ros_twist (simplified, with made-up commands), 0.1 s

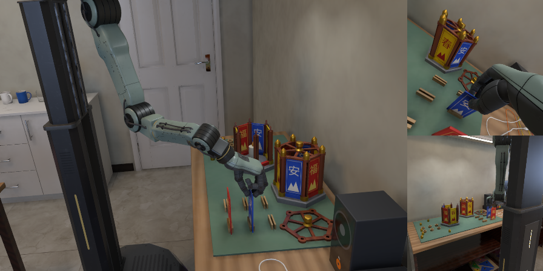R 560 -330 152, 7 0 -100, 100 -3 7, 6, tips 19 44 149, 31 68 150, 8 70 150, -14 48 80. Base. Camera 394 -1309 774, 2 93 -38, 100 -5 -7

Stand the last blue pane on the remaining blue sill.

twist: {linear: {x: 0.000, y: 0.000, z: 0.000}, angular: {x: 0.00, y: 0.00, z: 0.00}}
gripper: {position: 0.000}
thumb: {thumb_x: 0.000, thumb_y: 0.017, thumb_z: 0.001}
index: {index_x: -0.009, index_y: -0.017, index_z: 0.001}
middle: {middle_x: 0.000, middle_y: -0.014, middle_z: 0.001}
ring: {ring_x: 0.000, ring_y: 0.000, ring_z: 0.000}
cmd_vel: {linear: {x: 0.000, y: 0.000}, angular: {z: 0.00}}
